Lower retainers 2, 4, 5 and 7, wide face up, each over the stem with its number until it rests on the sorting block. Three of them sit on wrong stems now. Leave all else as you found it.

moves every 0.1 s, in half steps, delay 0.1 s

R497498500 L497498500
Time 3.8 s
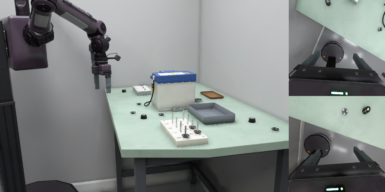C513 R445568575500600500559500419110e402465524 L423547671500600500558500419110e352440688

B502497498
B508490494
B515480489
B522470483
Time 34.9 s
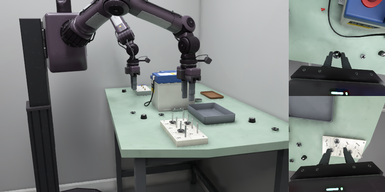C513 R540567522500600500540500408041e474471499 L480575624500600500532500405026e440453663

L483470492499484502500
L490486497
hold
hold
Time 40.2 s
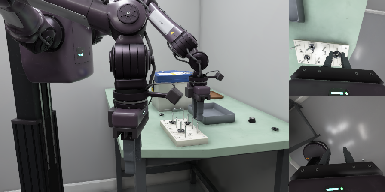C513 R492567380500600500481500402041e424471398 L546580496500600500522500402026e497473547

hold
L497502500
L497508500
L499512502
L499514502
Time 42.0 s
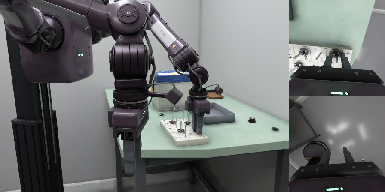C513 R492567380500600500481500402041e424471398 L546593495500600500522500402026e499483545

hold
hold
L498498503500500500515
hold
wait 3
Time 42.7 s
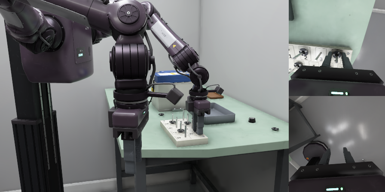C513 R492567380500600500481500402041e424471398 L546593495500600500522500402039e499483545

hold
hold
L498492503
L496482502
L496464502
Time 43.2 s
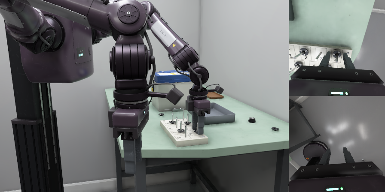C513 R492567380500600500481500402041e424471398 L546592495500600500522500402041e499482545

L498448503
L498436503
L498432503
L498432503
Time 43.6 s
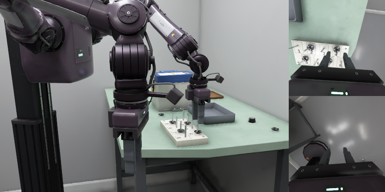C513 R492567380500600500481500402041e424471398 L546581495500600500522500402041e498475547

L498438503
L498454503
L498468503
L498482503
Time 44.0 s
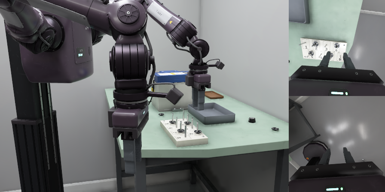C513 R492567380500600500481500402041e424471398 L546569495500600500522500402041e495467549

hold
hold
hold
hold
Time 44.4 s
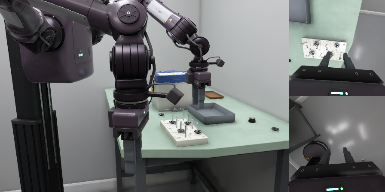C513 R492567380500600500481500402041e424471398 L546568495500600500522500402041e495466549

hold
hold
hold
hold
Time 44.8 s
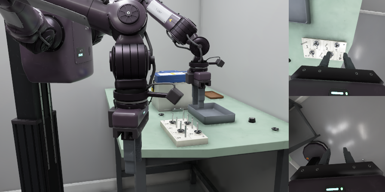C513 R492567380500600500481500402041e424471398 L546568495500600500522500402041e495466549

done
